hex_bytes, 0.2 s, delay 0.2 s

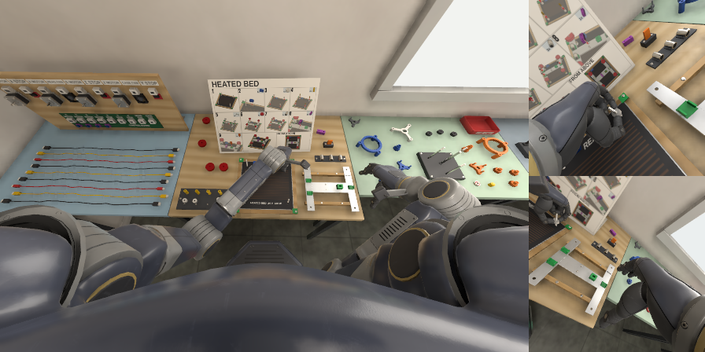R 340 534 227, 0 100 0, 0 0 100, 96, tips 15 -12 123, 21 106 124, 4 106 125, -13 107 122, -28 104 102. L 93 665 391, 12 99 -3, -28 0 -96, 5, tips 17 -33 106, 18 -60 108, 7 -44 64, -10 -42 58, -22 -41 52. Base. Head 0 63. Camera 685, 0 89 45, 100 0 0

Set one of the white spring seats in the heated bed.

8008008008008008000008008008008008008008008008008008008008008008007FD801811800800800F577FF8188077FA7CC817800800800800800800800800800800800800800800
